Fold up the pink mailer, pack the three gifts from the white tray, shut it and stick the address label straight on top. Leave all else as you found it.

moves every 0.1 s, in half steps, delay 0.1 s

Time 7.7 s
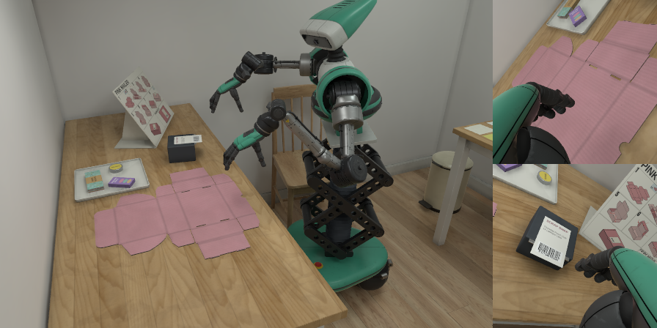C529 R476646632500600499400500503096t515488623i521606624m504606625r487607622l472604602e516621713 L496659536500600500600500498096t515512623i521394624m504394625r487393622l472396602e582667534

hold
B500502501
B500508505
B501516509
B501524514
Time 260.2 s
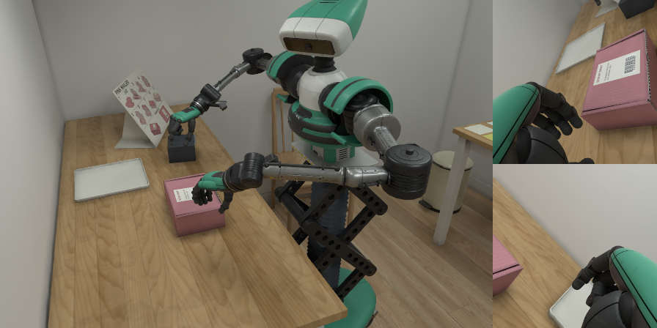C529 R434653571470591470436458436032t515515624i515580626m506544575r490540566l479540559e506608674 L477653467480597516574526437035t515479624i521428625m504428625r487427622l472425609e585611433

hold
hold
hold
hold
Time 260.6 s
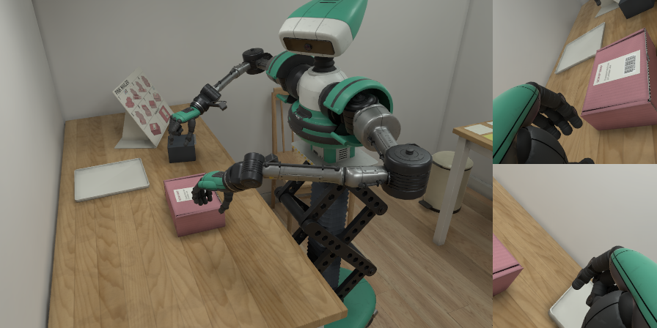C529 R434653571470591470436458436032t515515624i515580626m506544575r490540566l479540559e506608674 L477653467480597516574526437035t515479624i521428625m504428625r487427622l472425609e585611433

hold
hold
hold
hold
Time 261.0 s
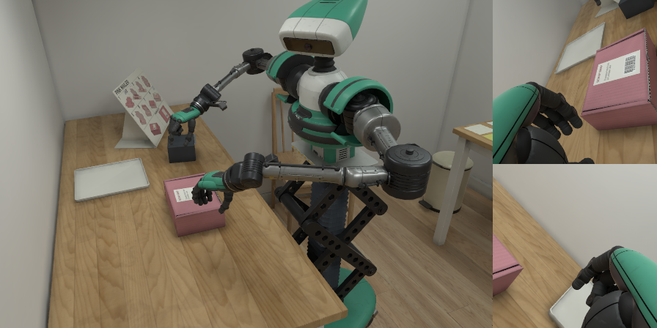C529 R434653571470591470436458436032t515515624i515580626m506544575r490540566l479540559e506608674 L477653467480597516574526437035t515479624i521428625m504428625r487427622l472425609e585611433

done
